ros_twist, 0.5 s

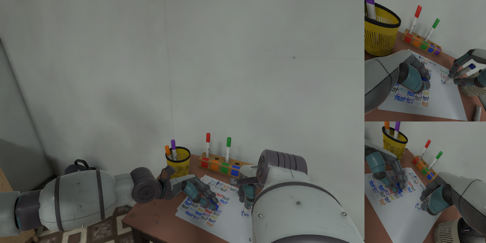R 672 -178 70, 1 0 -100, 81 59 0, 3, tips 21 45 153, 34 69 155, 9 68 154. L 625 -74 27, 25 -81 -52, -89 -41 21, 5, tips 22 -43 154, 33 -65 154, 9 -71 155. Base. Camera 182 -328 595, 68 58 -45, 64 -77 -2

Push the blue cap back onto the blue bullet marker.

right_twist: {linear: {x: -0.008, y: -0.017, z: 0.001}, angular: {x: 0.00, y: 0.00, z: 0.00}}
right_gripper: {position: 0.000}
right_thumb: {thumb_x: 0.003, thumb_y: 0.001, thumb_z: 0.000}
right_index: {index_x: 0.000, index_y: -0.002, index_z: -0.002}
right_middle: {middle_x: 0.000, middle_y: 0.000, middle_z: 0.000}
left_twist: {linear: {x: 0.000, y: 0.000, z: 0.000}, angular: {x: 0.00, y: 0.00, z: 0.00}}
left_gripper: {position: 0.000}
left_thumb: {thumb_x: 0.000, thumb_y: 0.000, thumb_z: 0.000}
left_index: {index_x: 0.000, index_y: 0.000, index_z: 0.000}
left_middle: {middle_x: 0.000, middle_y: 0.000, middle_z: 0.000}
cmd_vel: {linear: {x: 0.000, y: 0.000}, angular: {z: 0.000}}
